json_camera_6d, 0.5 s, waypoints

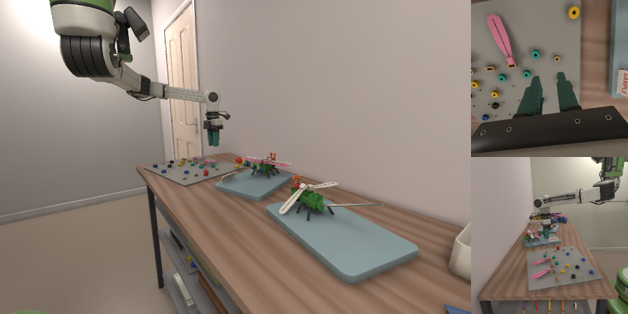R -109 -67 1074, 1 98 22, 74 14 -66, 27. Base. Camera 325, -1 -97 -23
{"arm": {"position": [-0.109, -0.067, 1.074], "rotation": [0.670, -0.170, 0.723, 0.743, 0.137, -0.656], "gripper": 0.027}, "base": [0.000, 0.000, 0.000]}

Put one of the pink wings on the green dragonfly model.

{"arm": {"position": [-0.161, -0.041, 1.160], "rotation": [0.589, -0.240, 0.772, 0.807, 0.122, -0.578], "gripper": 0.027}, "base": [0.000, 0.000, 0.001]}
